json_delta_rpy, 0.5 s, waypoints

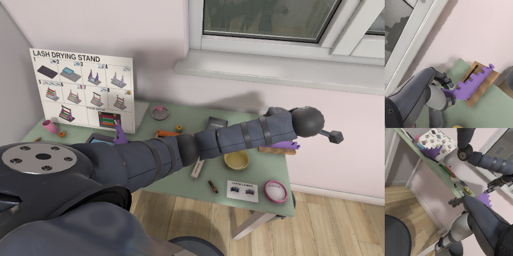R 149 -102 -10, 21 26 -94, 61 72 34, 96, tips 15 -13 123, 24 106 124, 6 106 125, -10 40 66, -21 40 59. L 596 15 102, 0 22 -98, -97 -22 -5, 21, tips 15 -29 125, 24 -64 125, 6 -65 125, -10 -40 66, -21 -39 60. Base. Head 33 51. Camera 114 40 611, 52 34 -78, 54 -84 0

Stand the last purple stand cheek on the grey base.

{"right": {"position": {"x": -0.3, "y": 0.3, "z": 0.2}, "thumb": {"thumb_x": 0.0, "thumb_y": 0.6, "thumb_z": 0.2}, "index": {"index_x": -0.1, "index_y": 0.0, "index_z": 0.3}, "middle": {"middle_x": 0.0, "middle_y": -0.7, "middle_z": 0.0}, "ring": {"ring_x": -0.1, "ring_y": 0.6, "ring_z": -0.9}, "little": {"little_x": 0.2, "little_y": 0.1, "little_z": -0.4}}, "left": {"position": {"x": 12.3, "y": -36.4, "z": 40.0}, "rotation": {"roll": -0.3, "pitch": 0.3, "yaw": 6.7}, "grip": 0.22, "thumb": {"thumb_x": 0.1, "thumb_y": -0.1, "thumb_z": 0.0}, "middle": {"middle_x": 0.0, "middle_y": -0.1, "middle_z": 0.0}, "ring": {"ring_x": 0.0, "ring_y": -0.1, "ring_z": -0.5}, "little": {"little_x": 0.3, "little_y": 0.1, "little_z": 0.0}}, "base": {"forward": 0.1, "left": 0.0, "turn_left": 0.0}, "head": {"pan": -0.1, "tilt": 0.0}}
